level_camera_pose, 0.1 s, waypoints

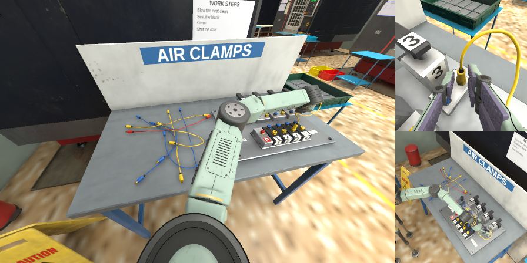R 566 411 616, 51 61 61, 76 1 -65, 23. Base. Head -4 44. Camera 494, 0 69 72, 100 0 0
R641603404551561561576501435023 B500500500 E500500

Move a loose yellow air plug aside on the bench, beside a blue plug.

R638597400550562561576502435023 E498497
